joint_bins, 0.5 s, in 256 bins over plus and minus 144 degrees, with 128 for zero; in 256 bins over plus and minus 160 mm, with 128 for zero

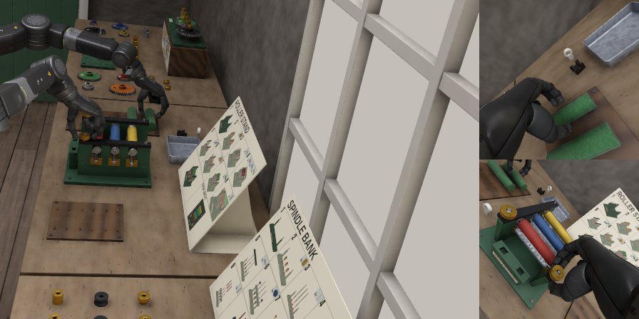R joints 130 39 -100 113 81 -68 58, 523 -85 138, 1 -1 -100, 94 34 1, 33, tips 14 22 124, 24 70 125, 6 70 126, -10 40 66, -21 39 59. L joints 115 37 -109 61 88 -51 27, 734 301 49, 0 1 -100, -100 1 0, 41, tips 15 -19 124, 24 -75 125, 7 -75 125, -9 -40 66, -21 -39 59. Torso joints 147. Base. Camera 559 -1701 918, 22 87 -45, 97 -17 15

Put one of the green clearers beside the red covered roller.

128 128 128 128 128 128 128 95 129 128 128 128 130 128 128 130 127 128 128 128 128 128 128 127 128 128 128 127 129 129 92 128 124 128 128 132 128 128 132 128 128 128 128 128 128 128 128 128 128 128
